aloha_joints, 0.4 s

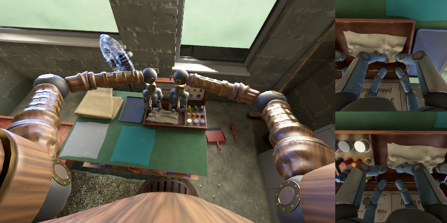R joints 30 65 -97 99 64 -87 26, 626 -29 943, 0 1 -100, 71 71 0, 46, tips 0 -33 179, 33 0 179, 0 33 179, -33 0 179. L joints 41 73 -106 104 70 -79 22, 627 135 942, 0 0 -100, -71 70 0, 46, tips 0 33 179, 33 0 179, 0 -33 178, -32 0 179. Torso joints 477. Camera 106 3 1708, 53 4 -85, 7 -100 0
[0.721, 1.283, -1.844, 1.809, 1.219, -1.378, 0.380, 0.24, 0.000, 0.033, 0.179, 0.033, 0.000, 0.179, 0.000, -0.033, 0.178, -0.032, 0.000, 0.179, 0.522, 1.134, -1.685, 1.720, 1.123, -1.526, 0.449, 0.24, 0.000, -0.033, 0.179, 0.033, 0.000, 0.179, 0.000, 0.033, 0.179, -0.033, 0.000, 0.179, 0.477]

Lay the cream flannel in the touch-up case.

[0.748, 1.267, -1.849, 1.830, 1.212, -1.358, 0.375, 0.24, 0.000, 0.033, 0.179, 0.033, 0.000, 0.179, 0.000, -0.033, 0.178, -0.032, 0.000, 0.179, 0.544, 1.115, -1.691, 1.750, 1.107, -1.509, 0.458, 0.24, 0.000, -0.033, 0.179, 0.034, 0.000, 0.179, 0.000, 0.033, 0.179, -0.033, 0.000, 0.179, 0.477]
